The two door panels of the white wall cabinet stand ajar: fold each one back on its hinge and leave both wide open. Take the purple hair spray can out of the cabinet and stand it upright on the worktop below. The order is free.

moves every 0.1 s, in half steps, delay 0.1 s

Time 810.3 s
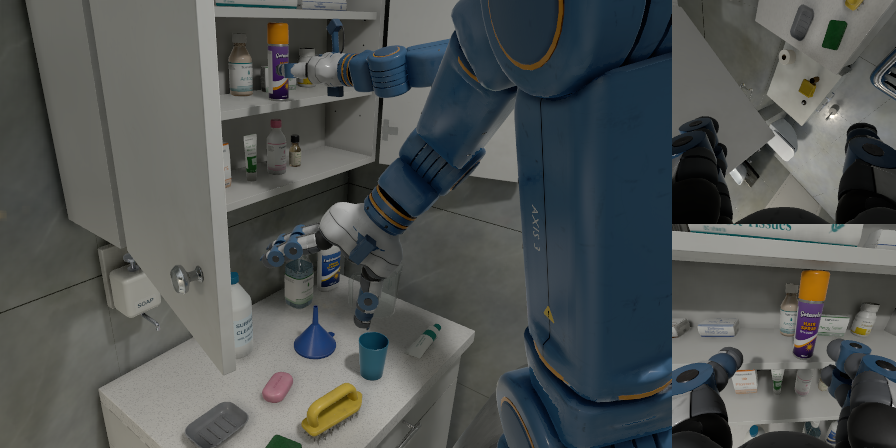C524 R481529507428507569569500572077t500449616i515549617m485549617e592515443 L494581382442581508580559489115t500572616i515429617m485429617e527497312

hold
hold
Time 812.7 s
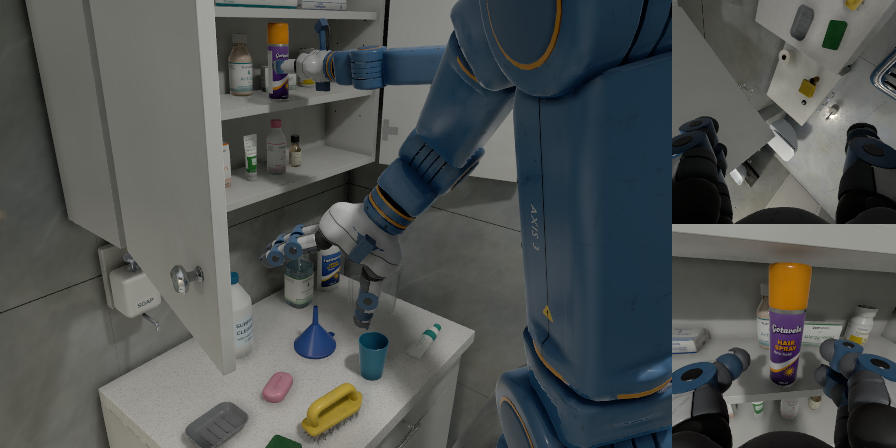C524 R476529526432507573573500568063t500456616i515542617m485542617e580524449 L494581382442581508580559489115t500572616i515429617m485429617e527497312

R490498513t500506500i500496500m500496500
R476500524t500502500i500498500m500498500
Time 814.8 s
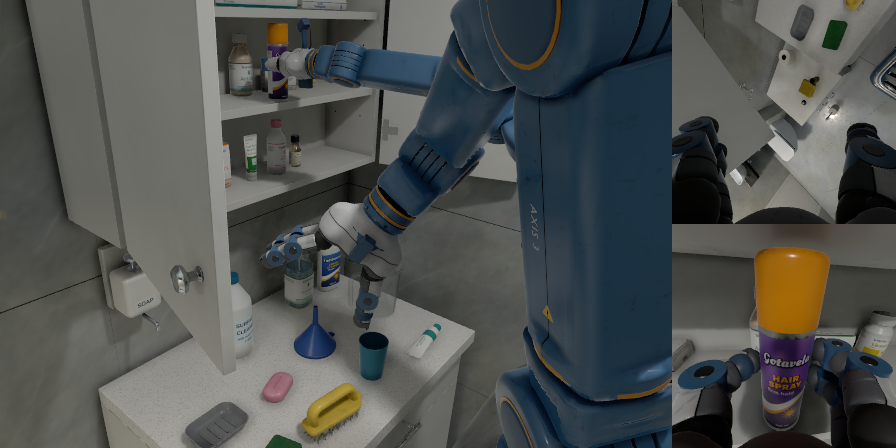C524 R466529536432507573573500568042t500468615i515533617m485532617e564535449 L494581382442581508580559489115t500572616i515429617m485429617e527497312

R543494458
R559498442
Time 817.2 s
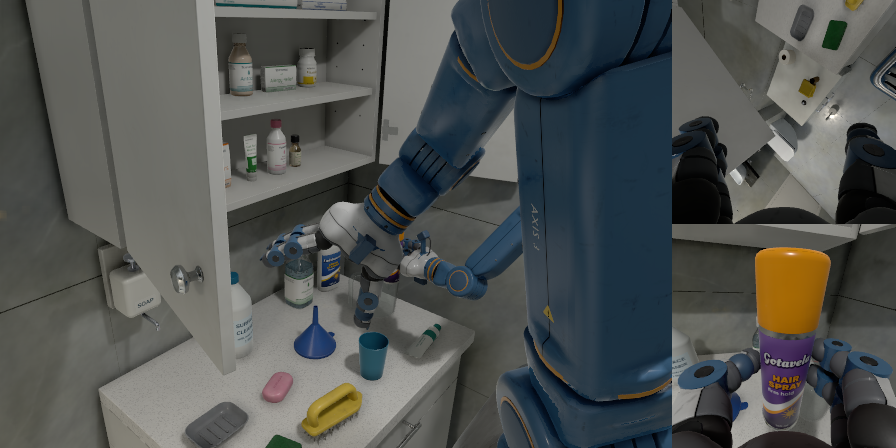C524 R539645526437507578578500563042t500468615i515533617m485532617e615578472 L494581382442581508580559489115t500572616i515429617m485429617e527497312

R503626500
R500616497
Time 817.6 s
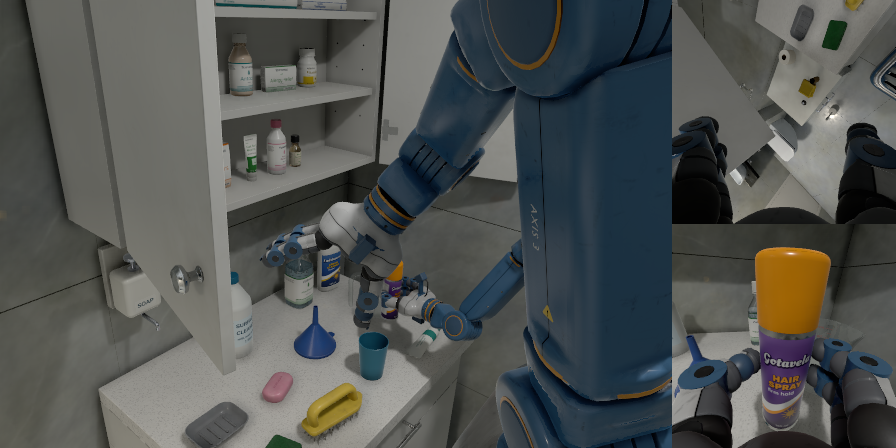C524 R540673526437507578578500563042t500468615i515533617m485532617e610602469 L494581382442581508580559489115t500572616i515429617m485429617e527497312

R502560499
R500540500
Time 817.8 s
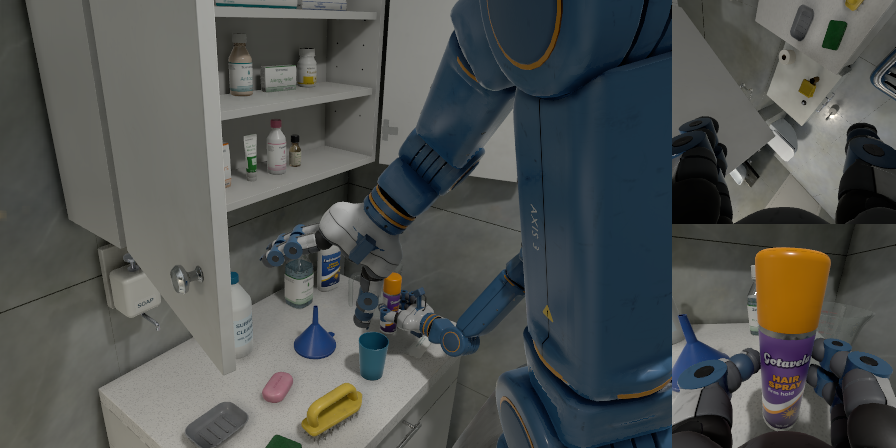C524 R540682526437507578578500563042t500468615i515533617m485532617e607611466 L494581382442581508580559489115t500572616i515429617m485429617e527497312

R500524500
R502512499
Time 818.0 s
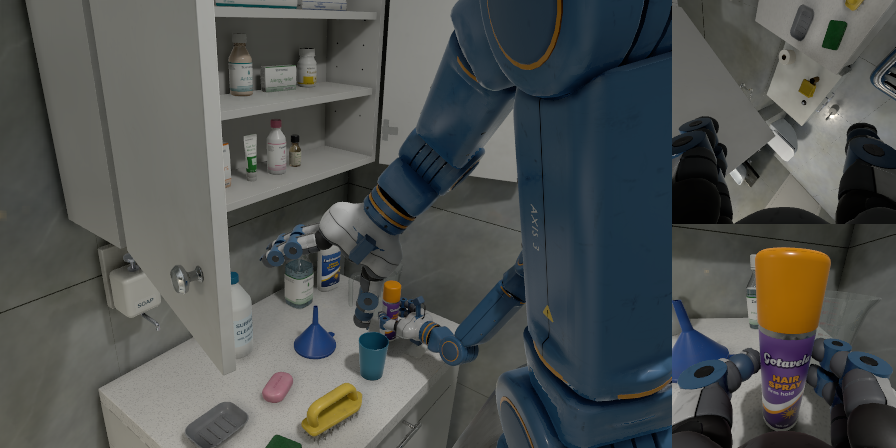C524 R540687526438507578578500563042t500468615i515533617m485532617e605615463 L494581382442581508580559489115t500572616i515429617m485429617e527497312

hold
hold
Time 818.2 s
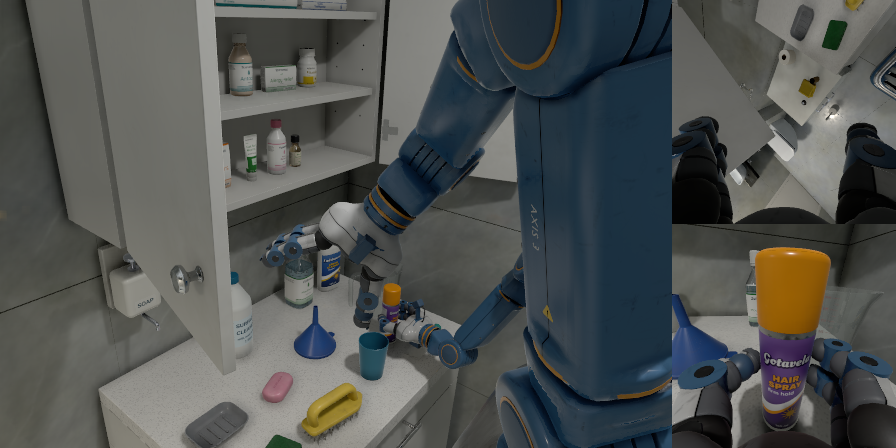C524 R540689526438507578578500563042t500468615i515533617m485532617e604617463 L494581382442581508580559489115t500572616i515429617m485429617e527497312

R500498500
R500502500
R500506500
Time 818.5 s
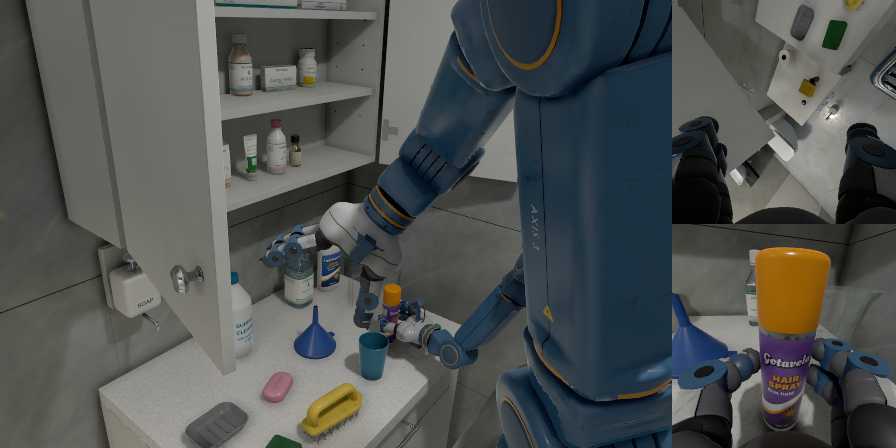C524 R540689526438507578578500562042t500468615i515533617m485532617e604617463 L494581382442581508580559489115t500572616i515429617m485429617e527497312

R500510500
R500510500
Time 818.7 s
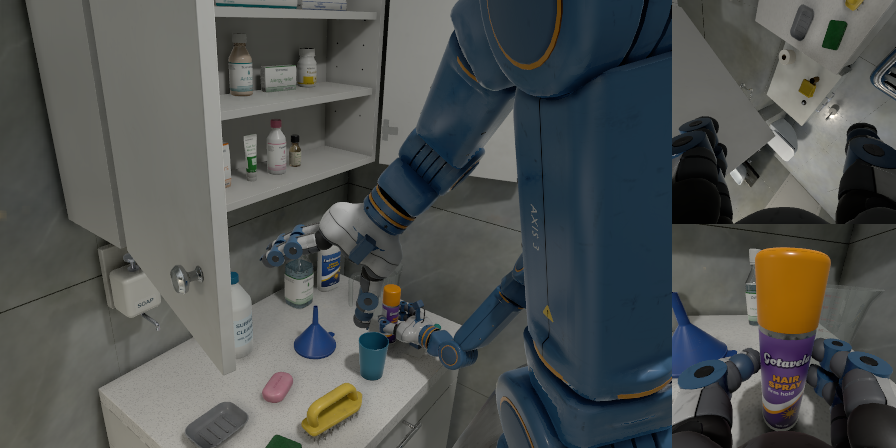C524 R540690526438507578578500562042t500468615i515533617m485532617e604618462 L494581382442581508580559489115t500572616i515429617m485429617e527497312

R502512499
R502498499
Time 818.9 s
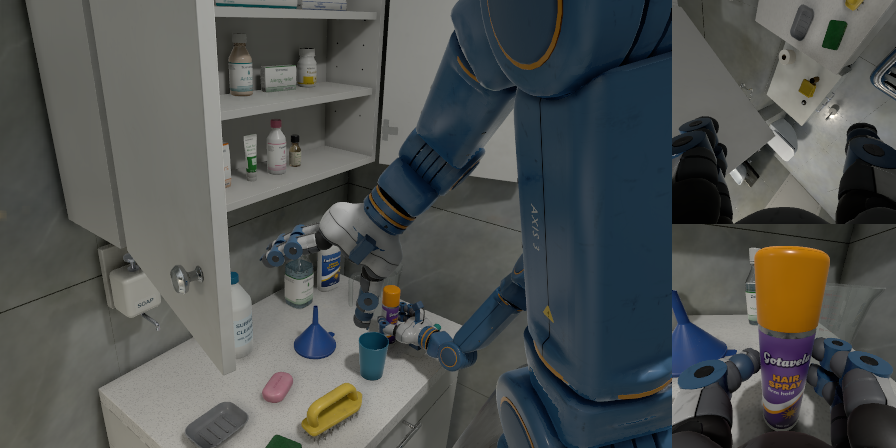C524 R540690526438506578578500563042t500468615i516533617m485532617e603619462 L494581382442581508580559489115t500572616i515429617m485429617e527497312

hold
hold
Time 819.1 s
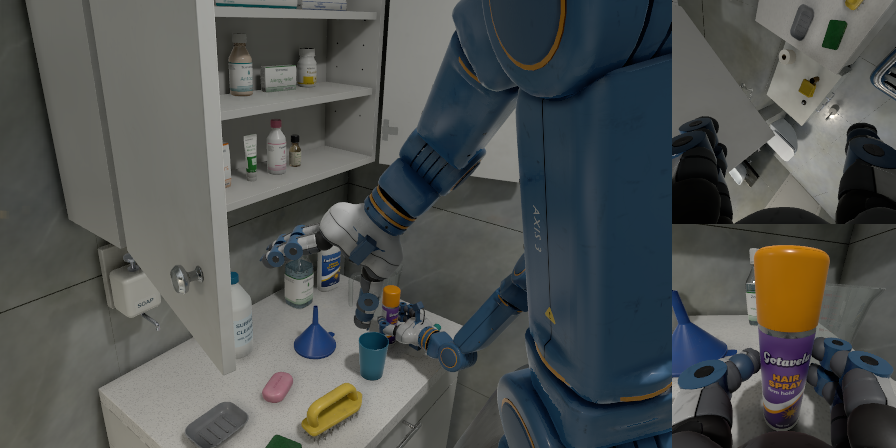C524 R540690526438507578578500563042t500468615i516533617m485532617e604618462 L494581382442581508580559489115t500572616i515429617m485429617e527497312

hold
hold
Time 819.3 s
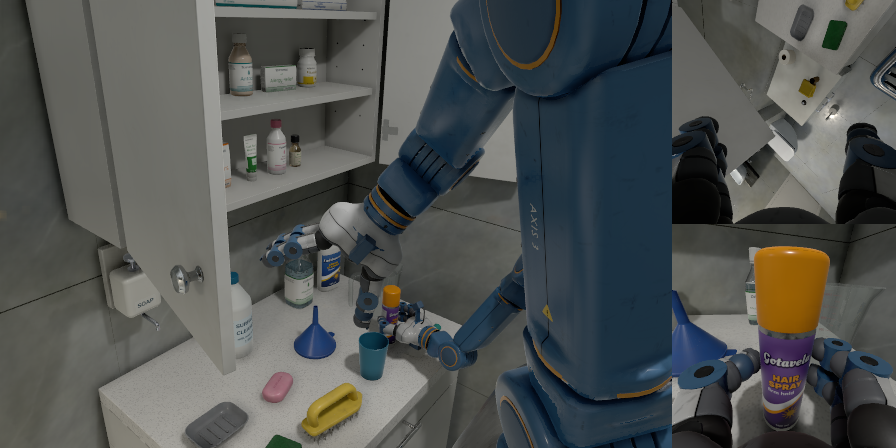C524 R540690526438507578578500562042t500468615i516533617m485532617e604618462 L494581383442581508580559489115t500572616i515429617m485429617e527497312

hold
Rt500506498i500494498m500494498
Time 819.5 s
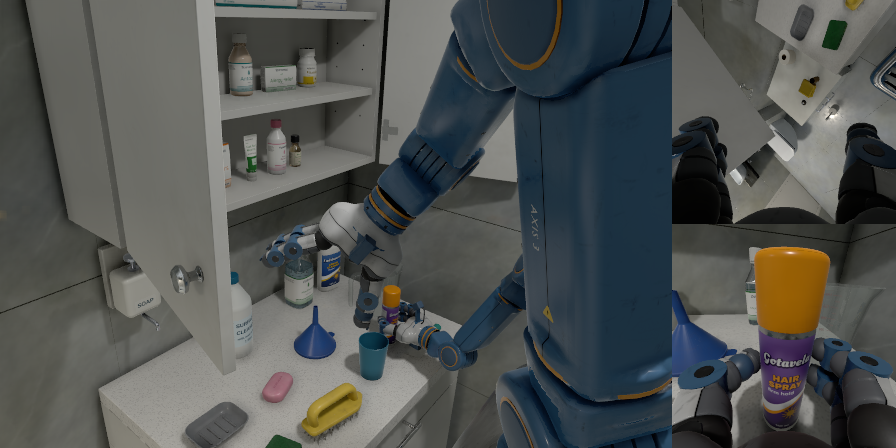C524 R540690526438507578578500562042t500468615i515533617m485532617e604618462 L494581382442581508580559489115t500572616i515429617m485429617e527497312

Rt500501500i500499500m500499500
Rt500499500i500501500m500501500
Rt500499500i500502500m500502500
Rt500498500i500502500m500502500
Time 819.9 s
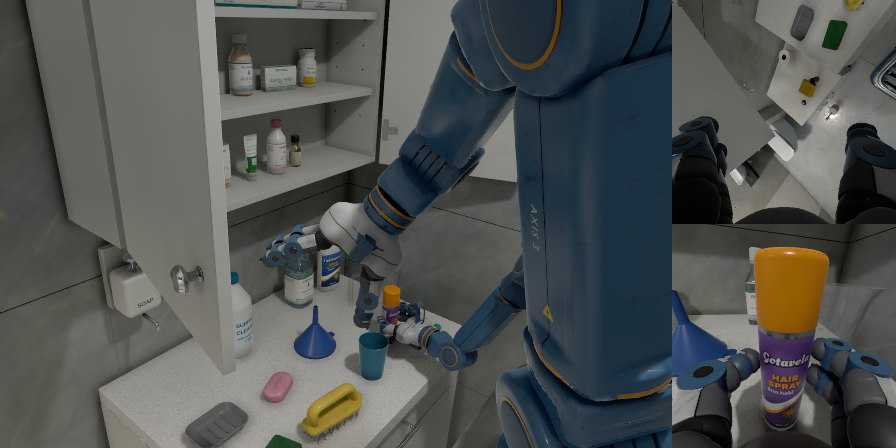C524 R540690526438507578578500562045t500466616i515534617m485534617e604618462 L494581382442581508580559489115t500572616i515429617m485429617e527497312

Rt500498500i500503500m500503500
Rt500497500
hold
Rt500498500
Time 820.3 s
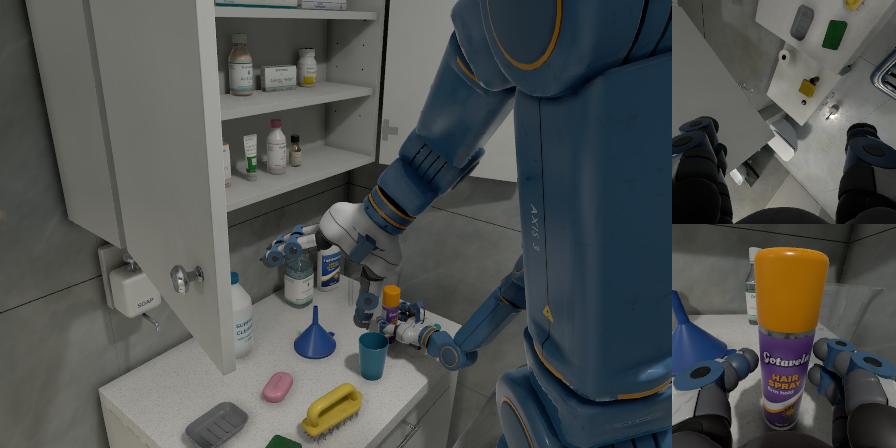C524 R540690526438507578578500562050t500464616i515536617m485536617e604618462 L494581382442581508580559489115t500572616i515429617m485429617e527497312

Rt500498500
R502498496t500494500i500505500m500505500
R508496491t500489500i500510500m500510500
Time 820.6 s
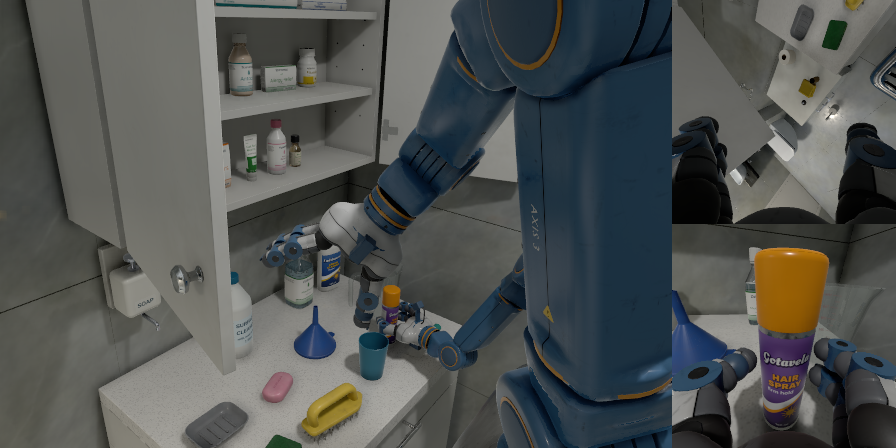C524 R540690526438507578578500562052t500462616i515537617m485537617e604618462 L494581382442581508580559489115t500572616i515429617m485429617e527497312

R518492481t500487500i500512500m500512500
R525488467m500510500
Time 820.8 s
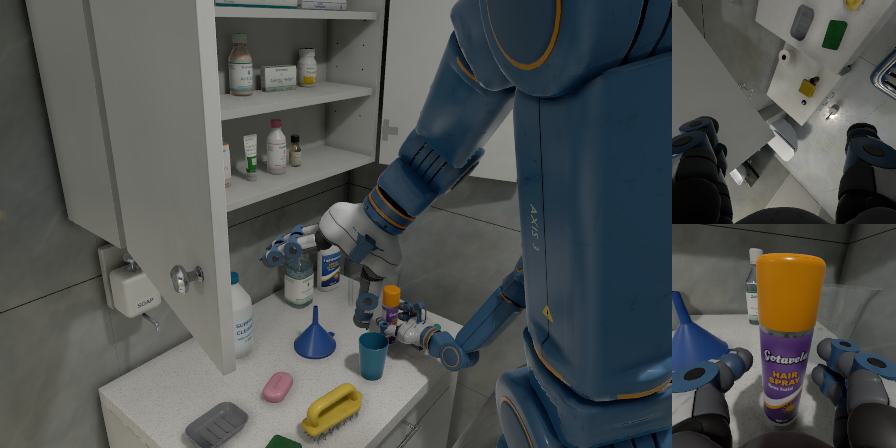C524 R542690525438507578578500562062t500457616i515541618m485541618e605617462 L494581382442581508580559489115t500572616i515429617m485429617e527497312

R533476458
R538460452
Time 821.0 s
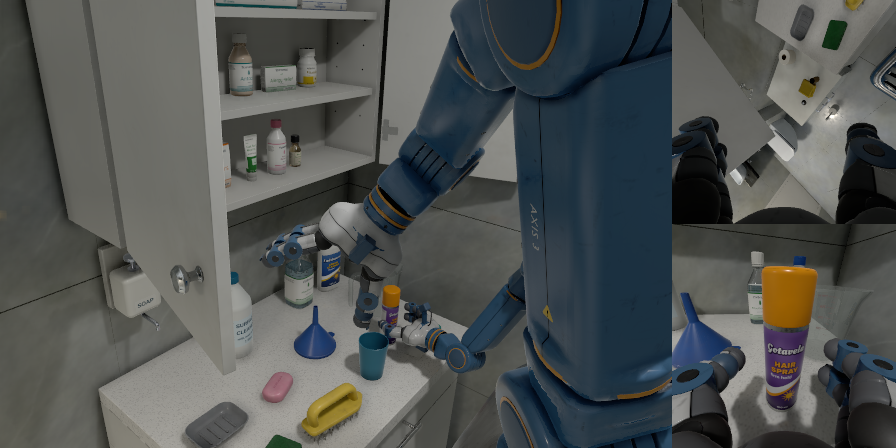C524 R545688520438507578578500562074t500451616i515547618m485547618e608615463 L494581382442581508580559489115t500572616i515429617m485429617e527497312

R541448449
R541440449
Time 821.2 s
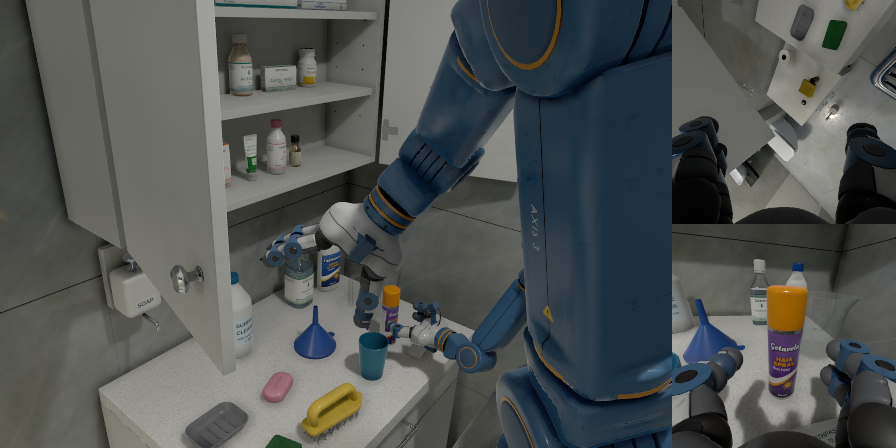C524 R549683515438507578578500562077t500449616i515549617m485549618e613610465 L494581382442581508580559489115t500572616i515429617m485429617e527497312

R535446457
R523462471
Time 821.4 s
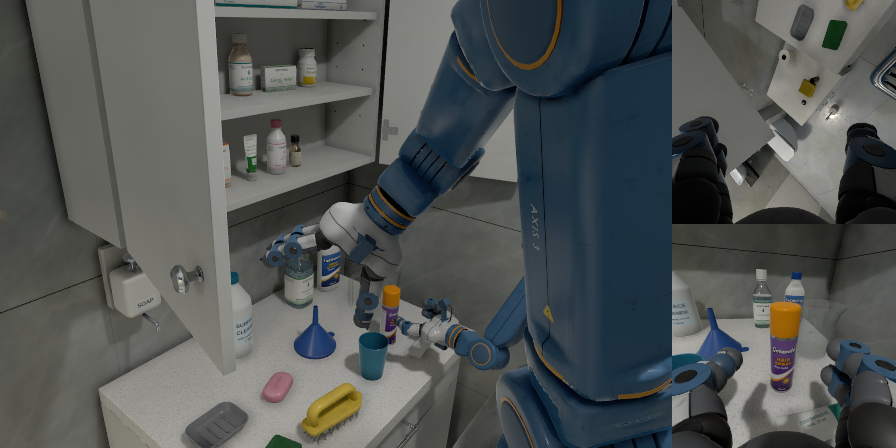C524 R554677509438507578578500562077t500449616i515549617m485549617e619604467 L494581382442581508580559489115t500572616i515429617m485429617e527497312

R513480484
R505492493
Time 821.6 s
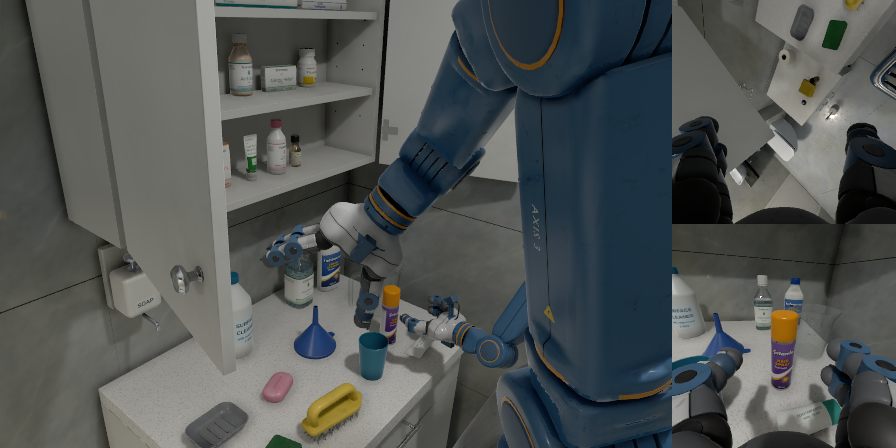C524 R556673507438507578578500562078t500449616i515549617m485549617e622600467 L494581382442581508580559489115t500572616i515429617m485429617e527497312

hold
hold
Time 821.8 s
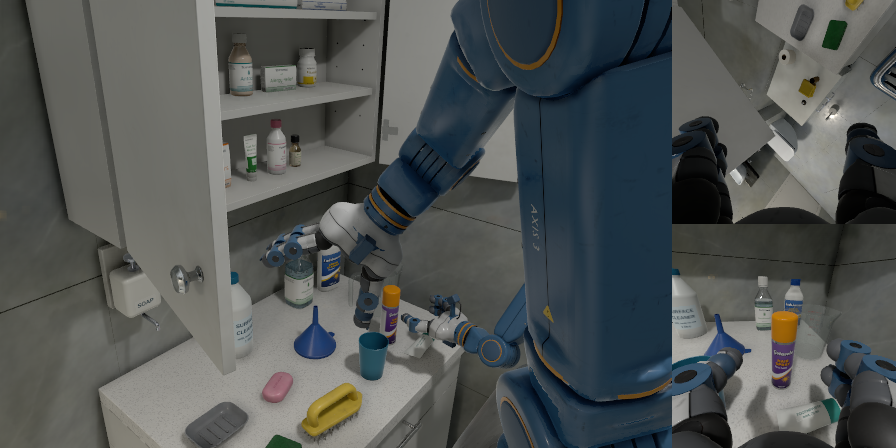C524 R556673506438507578578500562078t500449616i515549617m485549617e623599467 L494581382442581508580559489115t500572616i515429617m485429617e527497312

hold
hold
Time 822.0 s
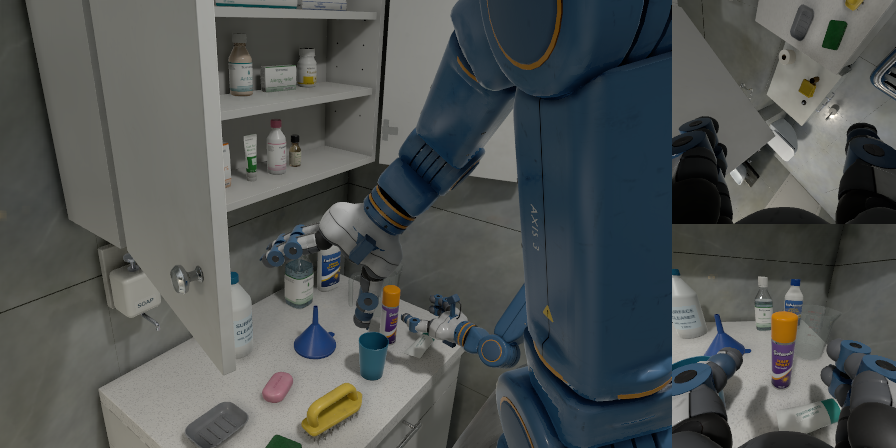C524 R556673506438507578578500562078t500449616i515549617m485549617e623599467 L494581382442581508580559489115t500572616i515429617m485429617e527497312

hold
hold
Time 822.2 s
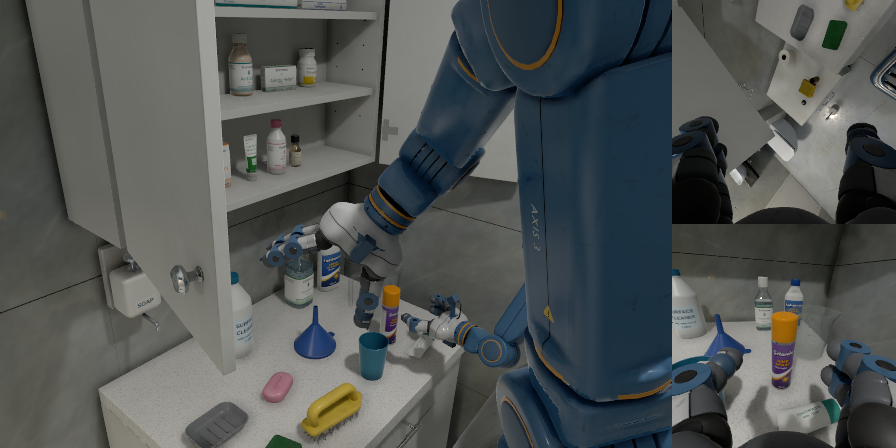C524 R556673506438507578578500562078t500449616i515549617m485549617e623599467 L494581382442581508580559489115t500572616i515429617m485429617e527497312

hold
hold
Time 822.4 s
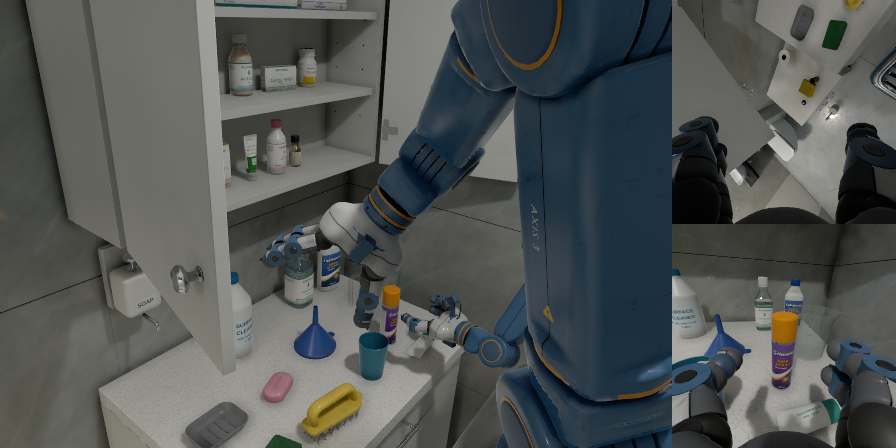C524 R556673506438507578578500562078t500449616i515549617m485549617e623599467 L494581382442581508580559489115t500572616i515429617m485429617e527497312

done
